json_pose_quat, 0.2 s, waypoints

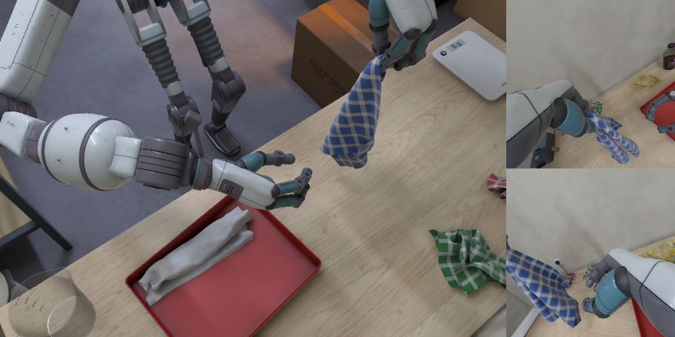R 768 -163 1059, -1 92 -40, 100 1 0, 24, tips 22 36 153, 30 80 155, 6 80 154. L 772 1 1257, 0 -1 -100, -100 -1 0, 0, tips 18 -53 153, 31 -63 155, 6 -64 156. Base. Camera 1067 -472 1790, -41 29 -87, 58 81 0
{"right": {"position": [0.768, -0.163, 1.059], "rotation": [0.389, -0.589, -0.594, -0.386], "gripper": 0.024, "thumb": [0.022, 0.036, 0.153], "index": [0.030, 0.080, 0.155], "middle": [0.006, 0.080, 0.154]}, "left": {"position": [0.772, 0.001, 1.257], "rotation": [0.005, 0.709, -0.705, 0.004], "gripper": 0.000, "thumb": [0.018, -0.053, 0.153], "index": [0.031, -0.063, 0.155], "middle": [0.006, -0.064, 0.156]}, "base": [0.000, 0.000, 0.000]}

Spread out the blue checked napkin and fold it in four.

{"right": {"position": [0.768, -0.162, 1.059], "index": [0.030, 0.081, 0.155]}, "left": {"rotation": [0.004, 0.710, -0.705, 0.004], "thumb": [0.026, -0.089, 0.137], "index": [0.028, -0.040, 0.144], "middle": [0.007, -0.050, 0.149]}}
